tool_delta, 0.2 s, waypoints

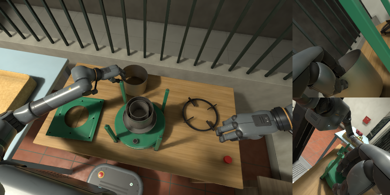R 274 497 129, -25 97 -4, -97 -25 3, 26, tips 16 26 123, 25 68 124, 6 68 125, -13 40 67. L -126 683 495, 37 90 20, -79 43 -44, 0, tips 17 -39 123, 24 -54 125, 6 -54 124, -13 -40 64. Base. Camera 1520, 1 87 49, 100 -1 0

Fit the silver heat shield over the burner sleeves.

R500500499500500500499t500500500i500500500m500500500r500500500 L500486469500499499500t504473487i499516493m500513493r500500496
